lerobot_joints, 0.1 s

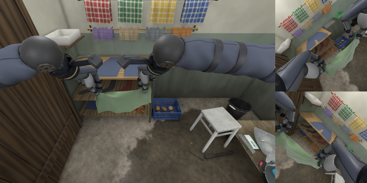R joints 107 30 -88 113 71 -78 72, 515 -22 422, 3 4 -100, 97 25 4, 0, tips 13 37 125, 24 49 125, 7 51 126, -10 43 56, -22 42 51. L joints 98 54 -76 125 73 -85 66, 487 158 423, 1 -7 -100, -99 10 -1, 0, tips 21 -46 122, 28 -58 126, 5 -47 121, -10 -43 56, -22 -42 51. Torso joints 800. Base. Head 0 40. Camera 138 0 721, 77 0 -64, 0 -100 0
{"right_j1.pos": 107.0, "right_j2.pos": 30.4, "right_j3.pos": -88.5, "right_j4.pos": 112.6, "right_j5.pos": 70.9, "right_j6.pos": -78.1, "right_j7.pos": 71.9, "right_grip.pos": 0, "right_thumb_x.pos": 13.5, "right_thumb_y.pos": 36.6, "right_thumb_z.pos": 125.0, "right_index_x.pos": 24.1, "right_index_y.pos": 49.1, "right_index_z.pos": 125.3, "right_middle_x.pos": 7.0, "right_middle_y.pos": 50.6, "right_middle_z.pos": 125.7, "right_ring_x.pos": -9.9, "right_ring_y.pos": 42.5, "right_ring_z.pos": 55.8, "right_little_x.pos": -21.7, "right_little_y.pos": 41.8, "right_little_z.pos": 50.6, "left_j1.pos": 98.4, "left_j2.pos": 53.7, "left_j3.pos": -76.0, "left_j4.pos": 124.6, "left_j5.pos": 73.0, "left_j6.pos": -85.2, "left_j7.pos": 66.3, "left_grip.pos": 0, "left_thumb_x.pos": 21.3, "left_thumb_y.pos": -46.1, "left_thumb_z.pos": 122.5, "left_index_x.pos": 27.5, "left_index_y.pos": -57.8, "left_index_z.pos": 126.3, "left_middle_x.pos": 5.3, "left_middle_y.pos": -46.5, "left_middle_z.pos": 121.5, "left_ring_x.pos": -9.9, "left_ring_y.pos": -43.0, "left_ring_z.pos": 55.8, "left_little_x.pos": -21.8, "left_little_y.pos": -41.7, "left_little_z.pos": 50.9, "t1.pos": 799.9, "forward.pos": 0.0, "left.pos": 0.0, "turn_left.pos": 0.0, "pan.pos": 0.0, "tilt.pos": 39.9}

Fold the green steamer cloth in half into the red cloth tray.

{"right_j1.pos": 107.1, "right_j2.pos": 30.6, "right_j3.pos": -88.4, "right_j4.pos": 113.1, "right_j5.pos": 70.9, "right_j6.pos": -78.3, "right_j7.pos": 72.2, "right_grip.pos": 0, "right_thumb_x.pos": 20.0, "right_thumb_y.pos": 73.5, "right_thumb_z.pos": 106.2, "right_index_x.pos": 17.3, "right_index_y.pos": 31.4, "right_index_z.pos": 116.6, "right_middle_x.pos": 4.0, "right_middle_y.pos": 33.4, "right_middle_z.pos": 115.1, "right_ring_x.pos": -10.1, "right_ring_y.pos": 42.1, "right_ring_z.pos": 56.2, "right_little_x.pos": -21.3, "right_little_y.pos": 41.5, "right_little_z.pos": 50.8, "left_j1.pos": 98.5, "left_j2.pos": 53.8, "left_j3.pos": -75.8, "left_j4.pos": 125.0, "left_j5.pos": 73.1, "left_j6.pos": -85.4, "left_j7.pos": 66.5, "left_grip.pos": 0, "left_thumb_x.pos": 19.7, "left_thumb_y.pos": -72.8, "left_thumb_z.pos": 107.4, "left_index_x.pos": 20.1, "left_index_y.pos": -37.9, "left_index_z.pos": 118.0, "left_middle_x.pos": 4.6, "left_middle_y.pos": -40.4, "left_middle_z.pos": 117.1, "left_ring_x.pos": -10.0, "left_ring_y.pos": -43.3, "left_ring_z.pos": 55.6, "left_little_x.pos": -21.4, "left_little_y.pos": -41.7, "left_little_z.pos": 50.8, "t1.pos": 799.9, "forward.pos": 49.0, "left.pos": -0.1, "turn_left.pos": -0.2, "pan.pos": 0.1, "tilt.pos": 39.9}
